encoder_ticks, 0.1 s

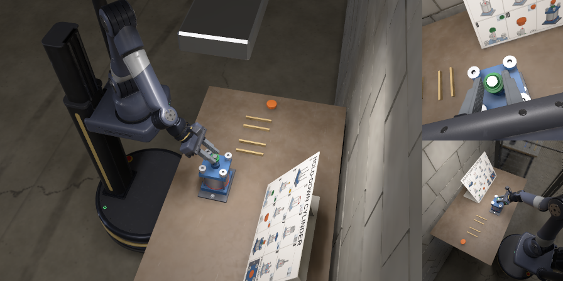R joints 42 23 110 71 29 79, 474 -230 177, 71 -1 -70, -1 -100 0, 31. Torso joints 532. Base. Camera 755 -1036 1345, -21 58 -78, 96 27 -5
2523,2310,3294,2861,2383,2949,31,532,0,0,2048

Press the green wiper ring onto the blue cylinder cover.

2522,2318,3297,2880,2379,2928,19,532,0,0,2048
